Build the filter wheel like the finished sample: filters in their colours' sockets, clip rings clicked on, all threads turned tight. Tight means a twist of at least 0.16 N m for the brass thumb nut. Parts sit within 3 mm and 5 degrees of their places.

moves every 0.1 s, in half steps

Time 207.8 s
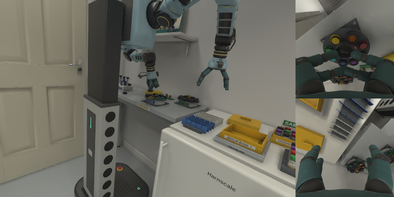C514 R585519433504599517404499528112t519434631i519566631m481566631r481434631e543432368 L519548495524597507476499597023t519519608i519480609m481493603r481504602e467491558

L564526443
L545530460
L528528476
L513520487
L506512496
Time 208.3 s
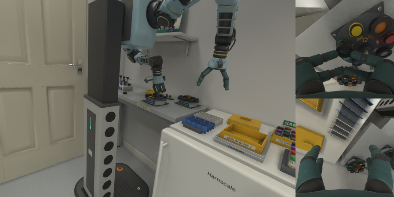C514 R585519433504599517404499528112t519434631i519566631m481566631r481434631e543432368 L528552487525597507476499597023t519519608i519480609m481493603r481504602e475493548

hold
hold
hold
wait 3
L496502500
L494508500
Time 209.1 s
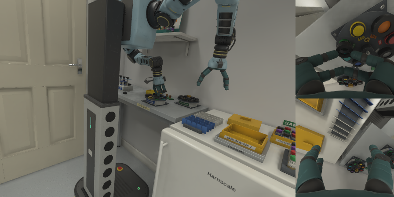C514 R585519433504599517404499528112t519434631i519566631m481566631r481434631e543432368 L528554487525597506477500597023t519519608i519480609m481493603r481504602e475493548

L494512500
L494516500
L496514500t500487492r500497497
L496512500
hold
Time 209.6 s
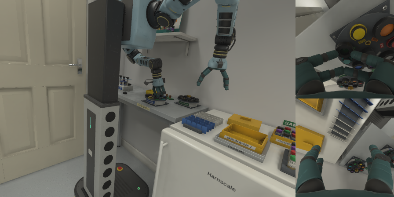C514 R585519433504599517404499528112t519434631i519566631m481566631r481434631e543432368 L528556487525597506477500597023t519519609i519480609m481493603r481505602e474494548

hold
hold
L498506500
L498510500
L500516500
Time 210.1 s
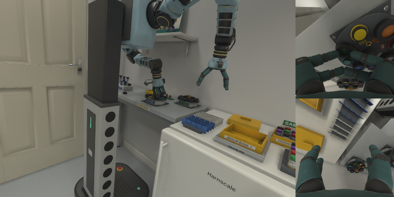C514 R585519433504599517404499528112t519434631i519566631m481566631r481434631e543432368 L528557487525597506477500597021t519518609i519481608m481493603r481505602e474494548

L500520500
L500526502t500488492i500518487m500503497r500497498
L500530502
L500530504t500486491i500518488m500505496r500496497
L500526504
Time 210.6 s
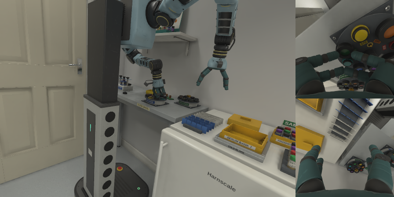C514 R585519433504598517404499528112t519434631i519566631m481566631r481434631e543432368 L528558486524597506477500597021t519520607i519482606m481493602r481505602e474494547

L498516502
L498508502
L496502502
L496496502
hold
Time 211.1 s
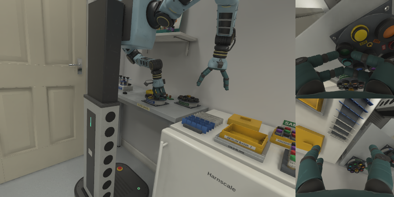C514 R585519433504599517404499528112t519434631i519566631m481566631r481434631e543432368 L528558486524597506477500597021t519519608i519481607m481493602r481505602e474494547

hold
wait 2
L498498500t500493495i500511494m500502498r500498498
L496494502t500500499i500500499m500500499r500500499
L489482509502502500500t500502500i500498500m500498500r500502500
L478470520500506500500t500505500i500496500m500496500r500504500
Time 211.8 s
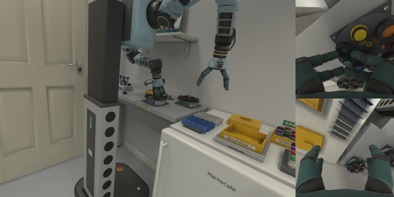C514 R585519433504599517404499528112t519434631i519566631m481566631r481434631e543432368 L528557487525597506477500597022t519519608i519481607m481492603r481506602e473494548

L457462544500512500500t500506501i500494502m500488503r500513503
L437466569500516502500t500504501i500496502m500487505r500515506
L419478593500522502500m500488505r500514505
L406494606500524502500i500499501m500492504r500509504e404452602
L399510613500524502500e388446597
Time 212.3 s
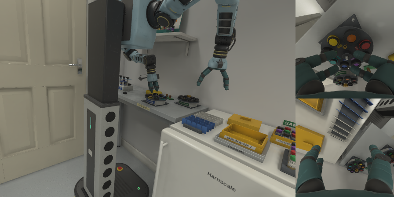C514 R585519433504598517404499528112t519434631i519566631m481566631r481434631e543432368 L517552500525597503487500599032t519525609i519476609m481478608r481521607e463489563

L395522611500524500500r500503502e377442586
L390530607500522500500
L388534603500520500500
L386536600500518500500
L384536598502516500500
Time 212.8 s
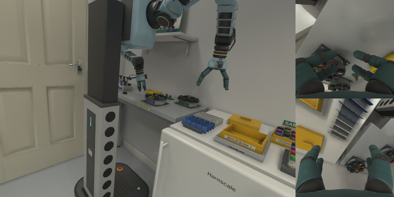C514 R585519433504598517404499528112t519434631i519566631m481566631r481434631e542432368 L497557521526597499502500600032t519525609i519476609m481476609r481524609e437478577

L385534590502514500500
L388532583502510500500
L399526570500508500500
L411522559500506500500
L426518546500506500500
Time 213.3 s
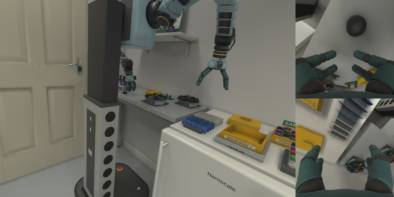C514 R585519433504599517404499528112t519434631i519566631m481566631r481434631e543432368 L477563536526596498510500600032t519525609i519476609m481476609r481524609e413467577

L441516537
L456514526
L471512516
L483508509
hold
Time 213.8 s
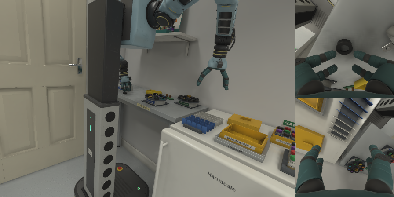C514 R585519433504599517404499528112t519434631i519566631m481566631r481434631e543432368 L468566542526596497511500599032t519525609i519476609m481476609r481524609e406463575

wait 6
L500500498
hold
L502500498
hold
hold
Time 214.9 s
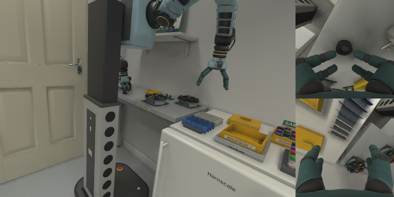C514 R585519433504599517404499528112t519434631i519566631m481566631r481434631e543432368 L468566542526596497511500599032t519525609i519476609m481476609r481524609e406463575

hold
L498508498
L500512496
L500512494
hold
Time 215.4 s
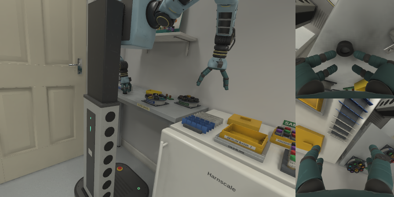C514 R585519433504599517404499528112t519434631i519566631m481566631r481434631e543432368 L469567541526596497511500599032t519525609i519476609m481476609r481524609e407464575

L498504498
hold
hold
hold
Lt500494500i500505500m500505500r500495500
Lt500490500
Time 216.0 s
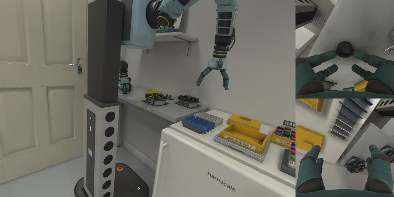C514 R585519433504599517404499528112t519434631i519566631m481566631r481434631e543432368 L468568541526596497511500599028t519522610i519477609m481478609r481522609e407464575

Lt500495500i500505500m500505500r500495500
Lt500501499i500499500m500505500r500495500
Lm500505500r500495499
Lt500496498i500504498m500503499r500497498
Lt500490495i500512493m500509494r500491493
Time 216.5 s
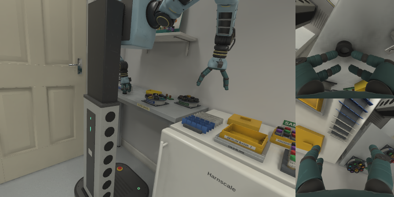C514 R585519433504599517404499528112t519434631i519566631m481566631r481434631e543432368 L468568541526597497511500599024t519519609i519479609m481484608r481516608e407464575

Lt500486491i500518487m500514488r500486488
L500500500t500486490i500521485m500514488r500485488
L504496496t500485490m500509493r500490494
L511490491500502500500m500504499r500496499
L530484479t500488493i500517489m500500502r500500502
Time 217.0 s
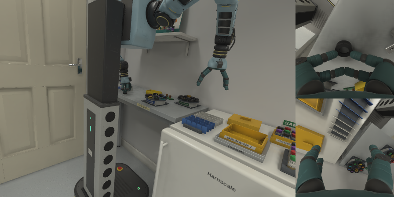C514 R585519433504599517404499528112t519434631i519566631m481566631r481434631e543432368 L469567540526597497512500599023t519518608i519478609m481494602r481505601e407464576

L550478468t500492496i500513492m500497503r500503503e547516516
L570470450500504502500t500493497i500512493m500496503r500504503
L587462435
L598458424500506502500t500494497
L599454416500508502500
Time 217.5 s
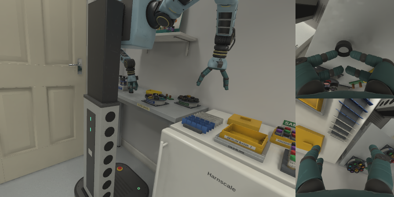C514 R585519433504599517404499528112t519434631i519566631m481566631r481434631e543432368 L484561530525597497514500599023t519518609i519478609m481490605r481509605e421470579

L599452410500510500500
L595450406500510500500
L590452402500510500500
L586452399500510500500
L582458393500510498500e633532455
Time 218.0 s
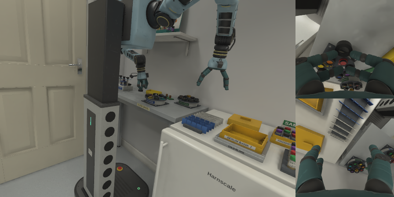C514 R585519433504599517404499528112t519434631i519566631m481566631r481434631e543432368 L502552512524597496521500598023t519518609i519479609m481490605r481509605e445478576

L577466389500512496500
L571482392498512496500
L562496399498512496500t500493496i500513492m500501499r500499499
L549512416t500491495i500515491m500503498r500498498
L537522435498506498500t500490494i500517489m500504497r500496497
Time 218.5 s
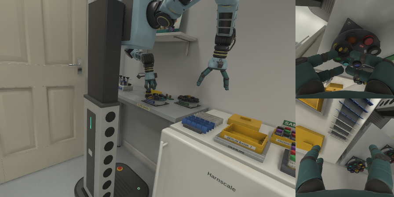C514 R585519433504599517404499528112t519434631i519566631m481566631r481434631e542432368 L515550492524597493527500596023t519518609i519479610m481491604r481508604e467484564

L523524458500504498500t500489493i500518488m500505497r500495497
L512522475t500488492i500519487m500505497r500495497
L505514488i500520485m500504497
Lt500490494i500516489m500501500r500500501
Lt500495497i500509495m500496503r500504503
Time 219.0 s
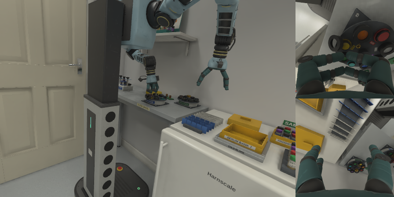C514 R585519433504599517404499528112t519434631i519566631m481566631r481434631e543432368 L518553488525597493529500596000t519509605i519493601m481494603r481506603e471487559

Lt500505504i500494507m500492506r500508506
Li500493508
hold
Lr500503502
Lm500499501
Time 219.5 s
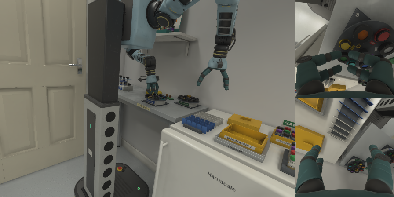C514 R585519433504599517404499528112t519434631i519566631m481566631r481434631e543432368 L518554488525597493529500596012t519514609i519486609m481486608r481514609e471487559

hold
hold
hold
hold
hold
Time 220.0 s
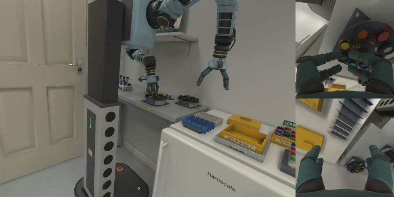C514 R585519433504599517404499528112t519434631i519566631m481566631r481434631e543432368 L518554488525597493529499596012t519515609i519486609m481486609r481514609e471487559

hold
hold
B497501500
B490503500
B480506500
B471509500
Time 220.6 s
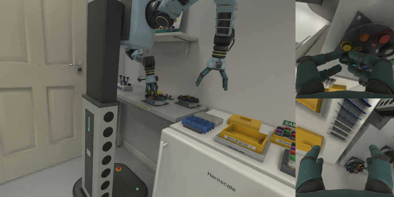C514 R584520432504599517404499528112t519434631i519566631m481566631r481434631e539432366 L516554487525597493529500596012t519515609i519486609m481486609r481514609e467487557

B462512500
B454514500
B447516500
B442518500
B437519500
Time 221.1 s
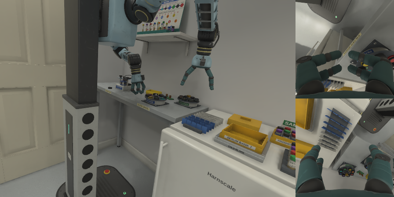C514 R559519420504599517404499528112t519434631i519566631m481566631r481434631e516432354 L491554475525597493529500596012t519515609i519486609m481486609r481514609e444487546

B433520500
B431521500
B431522500
B432521500
B434520500
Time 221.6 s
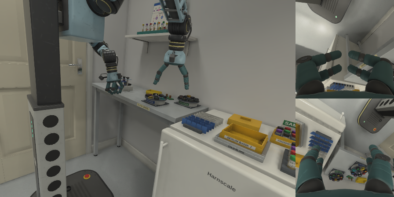C514 R525519403504598517404499528112t519434631i519566631m481566631r481434631e483432338 L458553458525597493529499596012t519515609i519486609m481486609r481514609e411487530

B437519500
B441518500
B447516500
B454514500
B463512500
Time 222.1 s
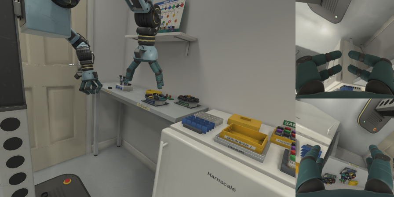C514 R500519390504598517404499528112t519434631i519566631m481566631r481434631e455432325 L432553445525597493529499596012t519515609i519486609m481486609r481514609e384487516

B471509500
B480506500
B490503500
hold
hold
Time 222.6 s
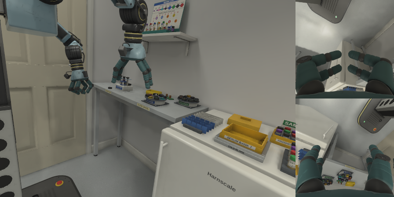C514 R489519385505598517404500528112t519434631i519566631m481566631r481434631e447432320 L422553440525597493529499596012t519515609i519486609m481486609r481514609e375487512

hold
hold
hold
hold
hold
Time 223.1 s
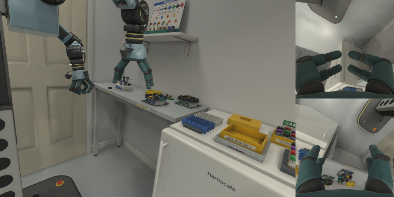C514 R490519385504598517404499528112t519434631i519566631m481566631r481434631e447432320 L422553441525597493529499596012t519515609i519486609m481486609r481514609e375487512

hold
hold
R498500500 L498502500
R496504500e500506500 L496506500e500506500
R496512498e500514500 L496514500e500514500
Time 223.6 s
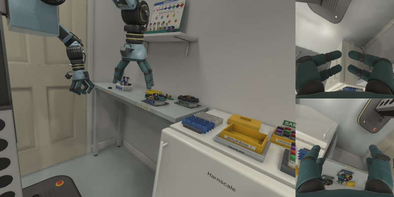C514 R490520386504599517404499528112t519434631i519566631m481566631r481434631e447432321 L422554441525597493529499596012t519515609i519486609m481486609r481514609e375487512

R496522500e500524500 L496522500e500524500
R498530500e500534500 L498530500e502532500
R498540500e500542500 L498540500e502542500
R498548500e500550500 L498548500e502550500
R496556500e500556500 L498556500e500558498
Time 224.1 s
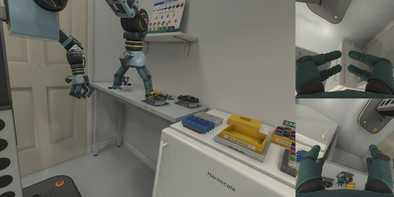C514 R490526385504599517404499528112t519434631i519566631m481566631r481434631e447438321 L422560441525597493529499596012t519515609i519486609m481486609r481514609e375493512

R496564500e502560502 L498564500e500562498
R496570500e506564502 L498572500e498566496
R498568500e504562502 L496568500e500562498
R498564500e502562502 L496566498e500562498
R496560500e500560500 L496560498e500560500
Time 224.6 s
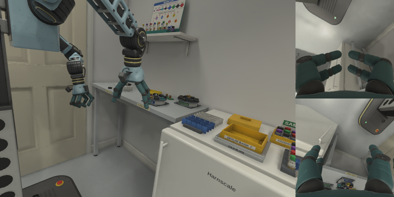C514 R490539386504599517404499528112t519434631i519566631m481566631r481434631e448450321 L422573441525597493529499596012t519515609i519486609m481486609r481514609e375505512

R496558500e500560500 L498558498e500560500
R496556500e500558500 L498558500e500560500
R498558500e500560500 L498558500e500560500
R498560500e500560500 L498560500e500560500
R498558500e500560500 L498558500e500560500
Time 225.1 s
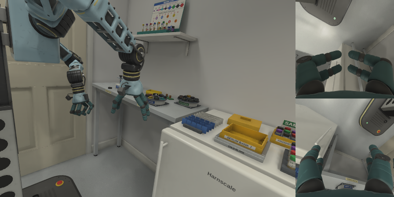C514 R490550386504599517404499528112t519434631i519566631m481566631r481434631e448461321 L422585441525597493529499596012t519515609i519486609m481486609r481514609e375517512

R498558500e500560500 L498560500e500560500
R496556500e500560500 L496558500e500560500
R496560500e500560500 L496560500e500560500
R496558500e500560500 L496558500e502560500
R498560500e500562500 L498562500e502562500
